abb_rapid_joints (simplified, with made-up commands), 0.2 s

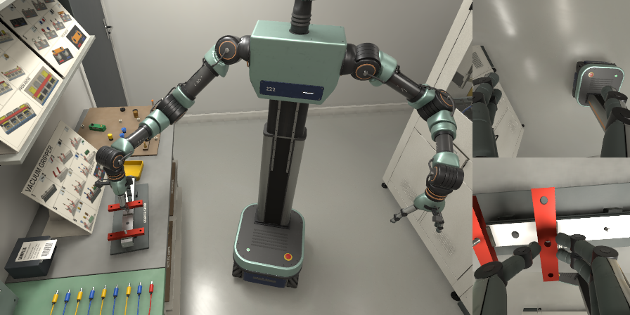R joints 21 42 63 -142 92 -40, 478 -563 112, -2 0 -100, -92 -38 2, 18, tips 0 -22 145, 12 13 146, -12 13 146. L joints -13 64 100 -118 81 -81, 378 502 138, 0 0 -100, 0 -100 0, 126, tips 0 75 145, 12 -74 147, -12 -74 147. Torso joints 880. Base. Camera 1167 -4 1046, -73 -14 -66, -19 98 1
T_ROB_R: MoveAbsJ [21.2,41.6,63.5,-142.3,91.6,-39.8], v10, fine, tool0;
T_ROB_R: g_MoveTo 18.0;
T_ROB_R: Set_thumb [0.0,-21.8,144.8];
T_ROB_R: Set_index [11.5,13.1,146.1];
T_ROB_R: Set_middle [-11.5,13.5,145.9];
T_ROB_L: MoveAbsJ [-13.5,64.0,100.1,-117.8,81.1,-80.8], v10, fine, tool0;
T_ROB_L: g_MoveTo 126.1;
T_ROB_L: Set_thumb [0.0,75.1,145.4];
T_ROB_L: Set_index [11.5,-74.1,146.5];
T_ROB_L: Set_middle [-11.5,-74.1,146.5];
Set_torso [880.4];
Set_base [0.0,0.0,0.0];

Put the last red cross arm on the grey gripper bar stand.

T_ROB_R: MoveAbsJ [21.7,41.3,62.6,-142.6,91.7,-40.7], v20, fine, tool0;
T_ROB_R: g_MoveTo 3.4;
T_ROB_R: Set_thumb [0.0,1.3,134.9];
T_ROB_R: Set_index [11.5,-4.9,138.1];
T_ROB_R: Set_middle [-11.5,-3.6,138.9];
